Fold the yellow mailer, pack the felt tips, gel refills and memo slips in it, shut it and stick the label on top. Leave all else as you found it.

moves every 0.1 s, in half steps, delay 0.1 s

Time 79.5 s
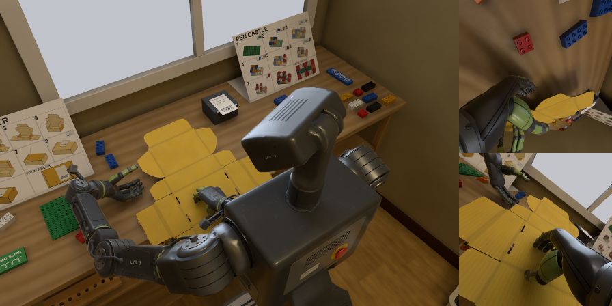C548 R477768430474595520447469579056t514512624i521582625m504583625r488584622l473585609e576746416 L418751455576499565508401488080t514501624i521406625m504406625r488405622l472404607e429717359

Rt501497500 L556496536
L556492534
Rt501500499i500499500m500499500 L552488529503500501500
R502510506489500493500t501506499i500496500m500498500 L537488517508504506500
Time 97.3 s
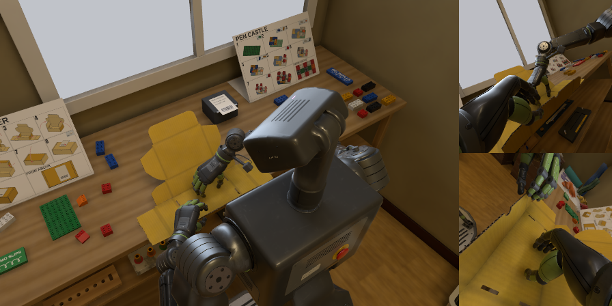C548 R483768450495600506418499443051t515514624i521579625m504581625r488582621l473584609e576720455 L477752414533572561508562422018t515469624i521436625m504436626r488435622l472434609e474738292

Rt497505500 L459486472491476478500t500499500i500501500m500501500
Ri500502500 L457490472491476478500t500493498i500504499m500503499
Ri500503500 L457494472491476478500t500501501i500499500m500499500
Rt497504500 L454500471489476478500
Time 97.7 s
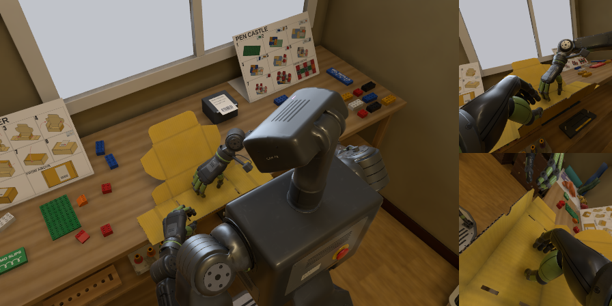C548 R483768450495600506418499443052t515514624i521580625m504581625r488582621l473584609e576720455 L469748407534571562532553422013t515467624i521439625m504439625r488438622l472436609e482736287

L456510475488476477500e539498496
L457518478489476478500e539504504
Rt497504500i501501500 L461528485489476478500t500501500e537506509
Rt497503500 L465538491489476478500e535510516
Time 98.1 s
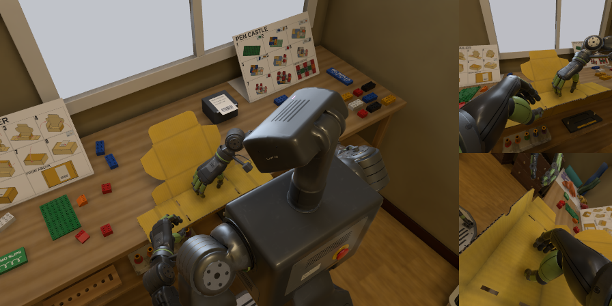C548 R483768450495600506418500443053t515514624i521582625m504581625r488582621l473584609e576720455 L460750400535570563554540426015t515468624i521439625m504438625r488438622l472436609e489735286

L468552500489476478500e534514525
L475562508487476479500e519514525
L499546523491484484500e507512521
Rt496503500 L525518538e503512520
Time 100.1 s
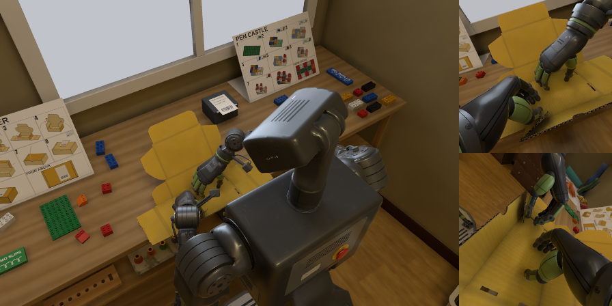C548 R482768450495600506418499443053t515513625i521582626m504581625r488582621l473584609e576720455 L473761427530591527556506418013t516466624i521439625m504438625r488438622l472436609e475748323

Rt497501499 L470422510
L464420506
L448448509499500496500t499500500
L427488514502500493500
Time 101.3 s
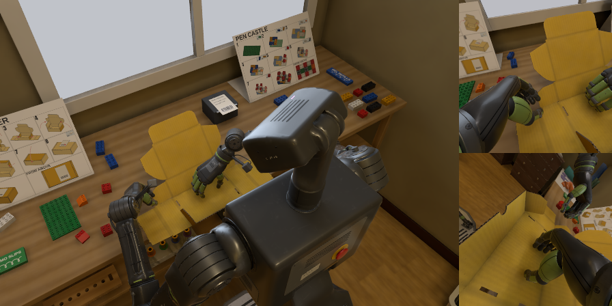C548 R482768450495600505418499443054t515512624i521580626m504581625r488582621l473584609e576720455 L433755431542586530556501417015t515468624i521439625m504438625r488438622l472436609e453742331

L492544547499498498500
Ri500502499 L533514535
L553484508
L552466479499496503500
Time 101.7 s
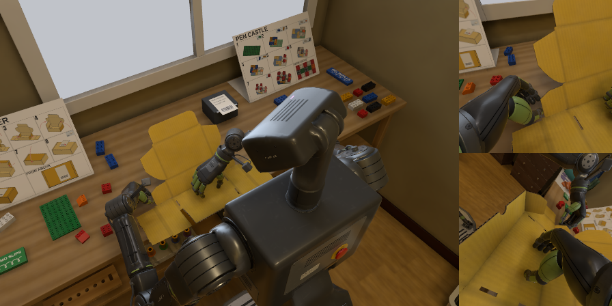C548 R482768450495600505418499443054t516512624i521580626m504581625r488582621l473584609e576720455 L430763440544585530556500417015t515468624i521439625m504438625r488438622l472436609e453742338

L552464468497492505500
Ri500499500 L559470476497490505500
L570482494496490506500i500501500
L573494509492488507500
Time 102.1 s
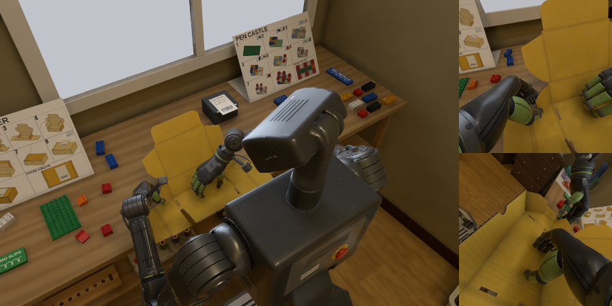C548 R482768450496600506418500443055t516512624i521582625m504581625r488582621l473584609e576720455 L442757434540586531561501421016t515468624i521437625m504438625r488438622l472436609e459745333

L570506525490482508500i501502500e547512528
L561516537491474509500i501502500e532506534
L547522546492468507500e515502539
L532528551497466503500i500501500e506498542
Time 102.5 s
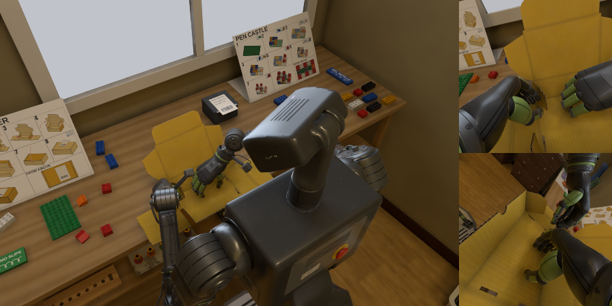C548 R482768450496600506418500443054t516512624i521581625m504581625r488582621l473584609e576720455 L455757438530590530572500430016t515469624i521438625m504438625r488438622l472436609e468747338

Rt497501500 L516522541500476500500e503496533
L504510520500490500500
Li500499500
hold
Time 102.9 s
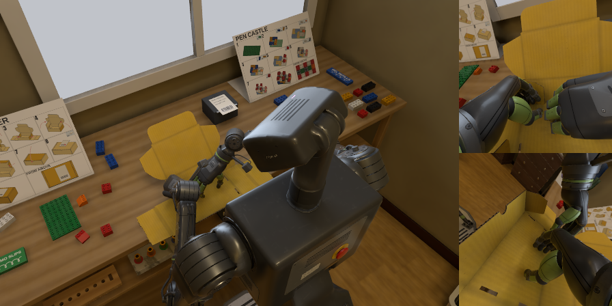C548 R482768450496600506418500443054t516513624i521581625m504581625r488582621l473584609e576720455 L460762446523591534583500444015t515468624i521440625m504438625r488438622l472436609e469747344

Li500498500
Rt497501501
hold
L499492498500502500500e489498499
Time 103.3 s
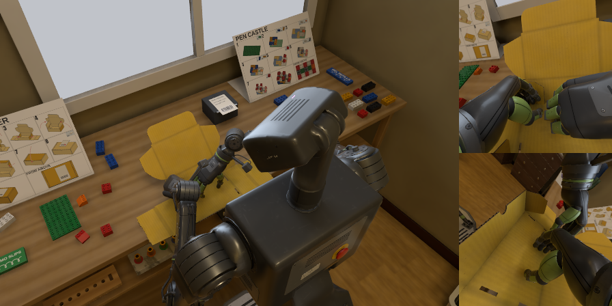C548 R482768450496600506418500443054t516512624i521581625m504581625r488582621l473584609e576720455 L460762446523591533583500444015t515468624i521439625m504438625r488438622l472436609e469747344

L497470492500506500500i499498501e461490498
L496450489500508500500e452486501
Rt498500500 L492442484e466486505
L492440482
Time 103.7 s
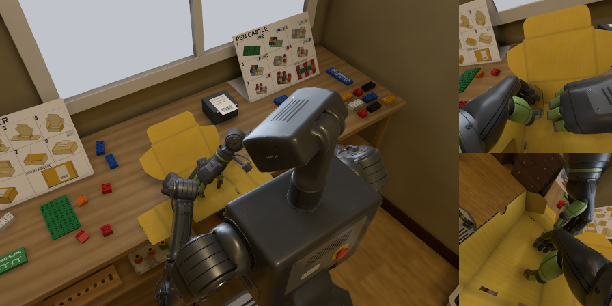C548 R482768450496600506418500443054t516513625i521581625m504581625r488582621l473584609e576720455 L459756444524591533581500441016t515468624i520437626m504438625r488438622l472436609e463745344

L492440482i501501499
L491450484
L495472491498502501500
hold
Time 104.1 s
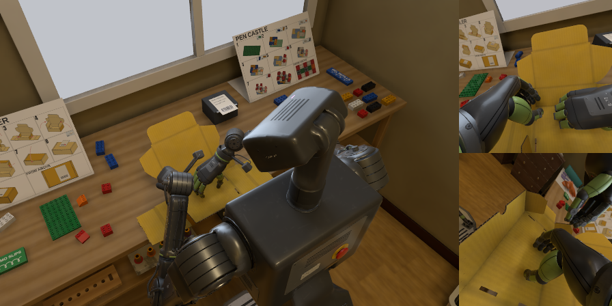C548 R482768450496600506418500443054t516512625i521581625m504581625r488582621l473584609e576720455 L458744440524591533580500440016t515468624i521438625m504438625r488438622l472436609e459743346

hold
hold
L498500501
Rt497500500 L506496500501502504500t500505500i500495500m500495500r500494500l500494500
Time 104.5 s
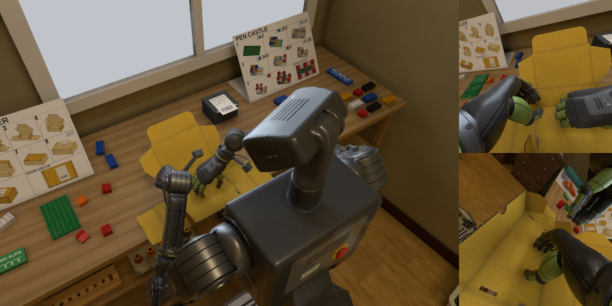C548 R482768450496600506418500443054t516512625i521581625m504581625r488582621l473584609e576720455 L457742440524592532580500440016t515468624i521438625m504438625r488438622l472436609e459743346

L529488499506506513500
L549482494509512522500
L556482484511516528500r500499500
L551488470511518528500
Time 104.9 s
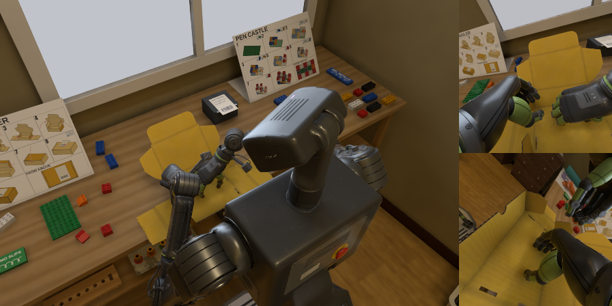C548 R482768450496600506418500443054t516512624i521581625m504581625r488582621l473584609e576720455 L463740439517592535576510436025t515473624i521433625m504433625r488432622l472430609e460743345

L548496461511518526500e494504451
Rt497500500 L544502456511518526500
L543510452511520526500
L543518452510522524500
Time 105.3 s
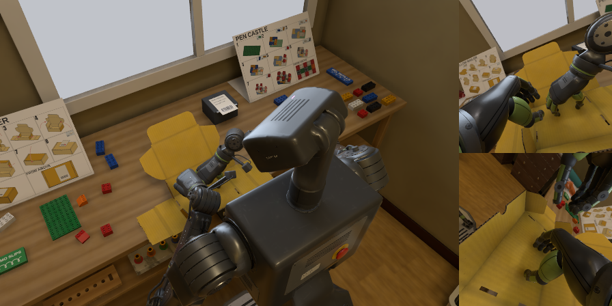C548 R482768450496600506418500443054t516512624i521581625m504581625r488582621l473584609e576720455 L473739431503591541563530429025t515473624i521433625m504433625r488432622l472430609e459745335

L540528451508522523500
L540536451508522523500e487482416
Ri500500501 L542546454510522524500e485476418
L534550463509520520500t500499500i500499500r500501500l500501500e490478432
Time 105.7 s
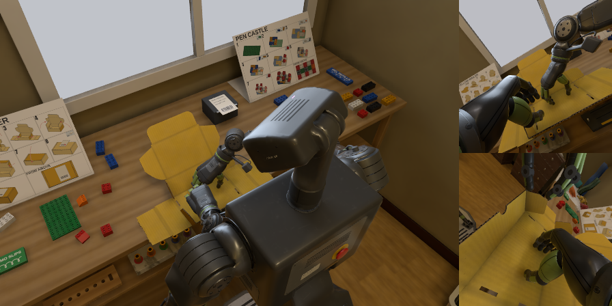C548 R482768450495600506418499443054t515512624i521581625m504581625r488582621l473584609e576720454 L481744421493588548544545423025t515473624i521433625m504433625r488432622l472430609e458742318

L515546487504512511500t501494499i500502500m500502500e494486462
L497540509t500499500i500499500m500501500r500502500l500502500e494494489
L490538520t501494499i500503500m500502500e494500502
Ri500501500 L489532518t500502500i500499500m500501500
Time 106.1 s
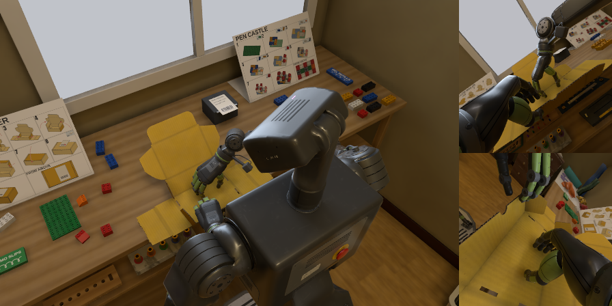C548 R482768450495600505418499443054t515512624i521581626m504581625r488582621l473584609e576720454 L485754417489585552532553421021t515470624i521434625m504434625r488433622l472431609e456739309

L493518511t500496499i500502499m500502499
Rt498501501 Lt499503501i500500501m500499500
Li500501501m500499500
Lt500499501i500503501m500504501r500505500l500505500
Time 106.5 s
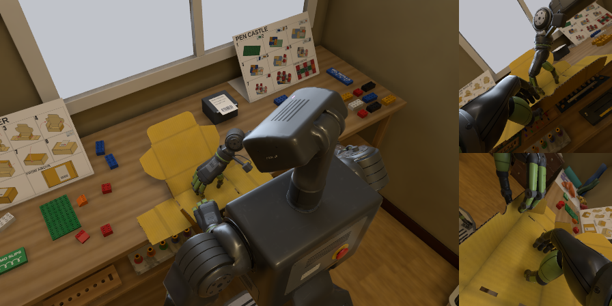C548 R482768450495600505418499443054t515512624i521581626m504581625r488582621l473584609e576720454 L484758419489585552532552421019t515469623i521435625m504436625r488434622l472432609e456740310

Lt500496500i500506499m500504500
Ri501501499 Lt500495500i500506500m500505500r500505500l500505500
Lt500496500i500506500m500505500r500505500l500505500
Lt500496500i500505500m500505500r500505500l500505500
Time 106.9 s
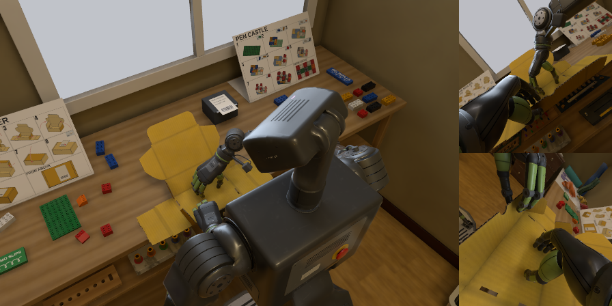C548 R482768450495600506418499443054t515512625i521581625m504581625r488582621l473584609e576720455 L484758419489585552532552421013t515467624i521440625m504439625r488439622l472437609e456740309

Lt500496500i500506500m500505500r500506500l500505500
Ri499499500 Lt500496500i500506500m500505500r500506500l500505500
Ri499499501 Li500505500m500505500r500505500l500505500
Lt500497499i499503499m500501500r500505500l500506500
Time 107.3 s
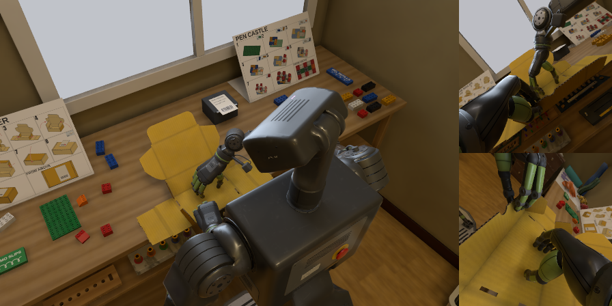C548 R482768450495600506418500443054t515512625i522582625m504581625r488582621l473584609e576720455 L484758419489585552532552421003t515463625i521446626m504445626r488446622l472443609e456740309

L499500503t502481492i499510495m500503497
Lt504467483i498518491m501506495
Lt505462478i498522488m501508495
R505518503 Lt505465480i497523488
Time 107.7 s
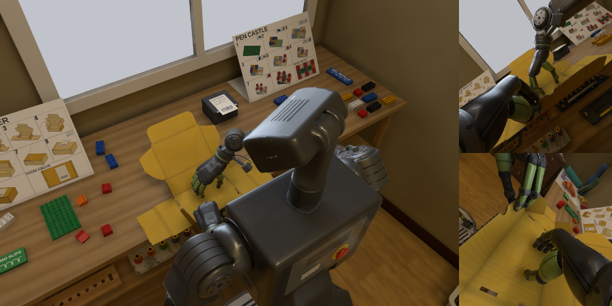C548 R482768450495600506418499443054t515512625i521581626m504581625r488582621l473584609e576720455 L484758419489585552532552421000t516460623i522446626m504448624r488451622l472449609e456740309

R505500503 Lt504465480i496524488m500508496r500502499l500501500
R508484506494504502500t499502500i500499500r500496500l500496500 Lr501507496
R513474519485514501500t501516498i500491499m500495500
R518472528477522499500t503530493i500484497m500491498
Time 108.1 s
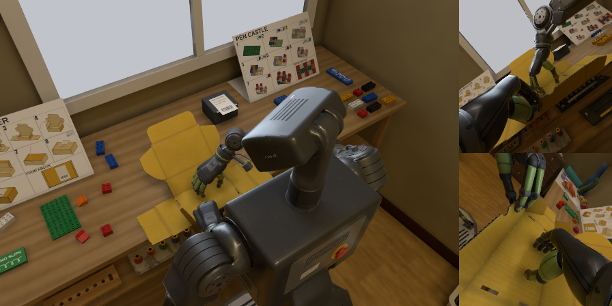C548 R483767451496600504417499444053t514513625i521581626m504581625r488581621l473583609e577720455 L483758419489585552532552421000t516459623i522446626m504448624r487451622l472450609e456740309

R521476531474526498500t501499500i500499500m500499500
R521478531474528498500m500501501
R522478533474528498500m500502501
R522480533473526496500
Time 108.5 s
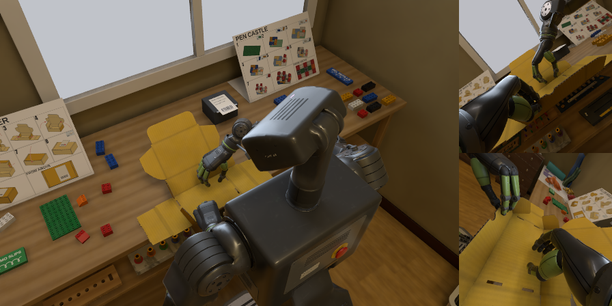C548 R487761456496599487408491461039t516522624i521575625m504578625r488578622l473580609e581718456 L484758419489585552532552421000t516459623i522446626m504449624r487452621l472450609e456739309

R522480533473526496500 Li497525487r501505498
R522482533473526496500
R522482533474526498500
R521484531476526497500
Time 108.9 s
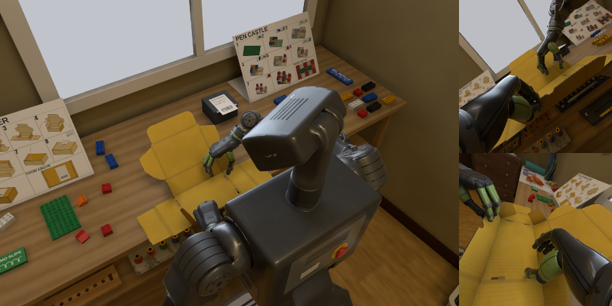C548 R491757463494595469402488482046t515516625i521577625m504577625r488578622l473580609e586718456 L484758419489585552532552421000t516459623i521446626m504448624r487452622l472450609e456739309

R521484531475526496500
R519486532473526496500
R519486532473526496500 Lt503466481
R519488532473526496500
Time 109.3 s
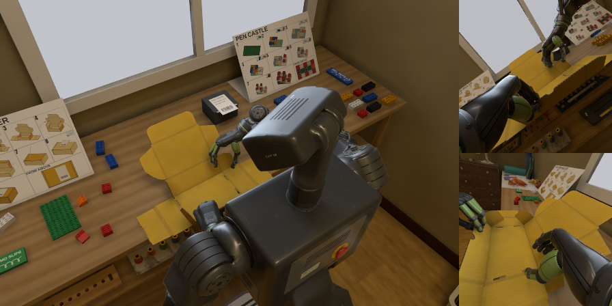C548 R495754470488587453401489504046t515516625i521577625m504577625r488578622l473580609e589717456 L484758419489585552532552421000t516459623i521446626m504448624r487452622l472450609e456739309

R516488530474528498500
R514490529474526498500
R515490531474526498500
R513492532473526496500e511494503
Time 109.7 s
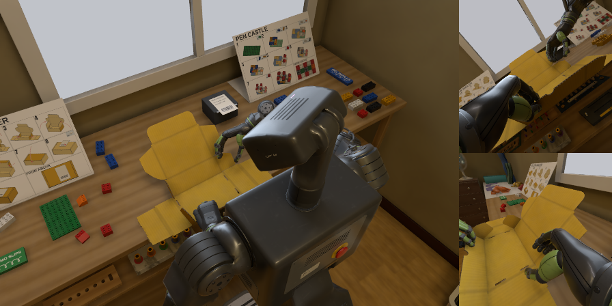C548 R499752476479577439404494526046t515516625i521577625m504577625r488578622l473580609e592717456 L484758419489585552532552421000t516459623i521446626m504448624r487452622l472450609e456739309

R512494530473526496500e511494503
R510494530474526498500
R509494528474526498500
R507494527473526496500
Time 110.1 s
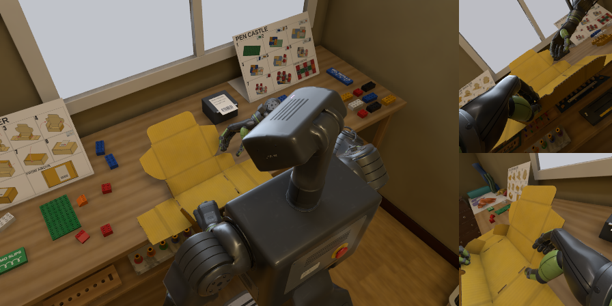C548 R501750483468564430410503544046t515516625i521577625m504577625r488578622l473580609e593716456 L484758419489585552532552421000t516459623i521446626m504448624r487452622l472450609e456740309

R507498527473526496500
R505500528474526498500
R505500528474526498500
R503500527473526496500
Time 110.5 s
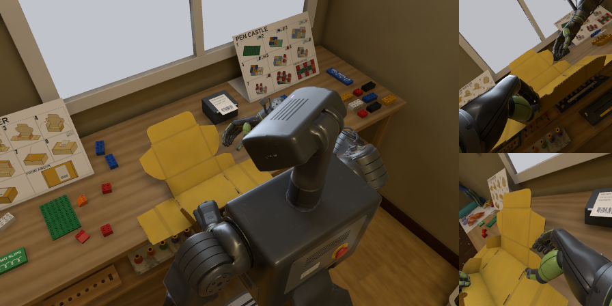C548 R502749489455551427421516559046t515516625i521577625m504577625r488578622l473580609e594716456 L484758419489585552532552421000t516459623i521446626m504448624r487452622l472450609e456740309

R500500525473526496500 Lt502467481i498526486r502506497
R498502526474526498500
R496504527476528497500
R496506525473528496500
